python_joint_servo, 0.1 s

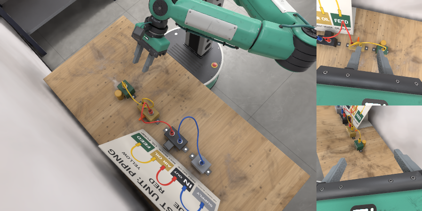R joints 54 39 -25 138 -110 82 -3, 479 -98 1181, 53 70 -48, 84 -37 39, 110. L joints 119 59 -97 125 -100 82 -113, 556 255 1161, 57 0 -82, 0 -100 0, 36. Torso joints 621. Base. Camera 734 588 1797, -18 -28 -94, -72 69 -7
right.servo_j([0.945, 0.673, -0.430, 2.417, -1.917, 1.433, -0.046])
right.gripper.move(0.110)
left.servo_j([2.072, 1.029, -1.694, 2.178, -1.746, 1.425, -1.972])
left.gripper.move(0.036)
torso.move(0.621)
base.move(0.000, 0.000, 0.000)

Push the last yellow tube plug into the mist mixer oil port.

left.servo_j([2.085, 1.028, -1.666, 2.121, -1.643, 1.433, -2.106])
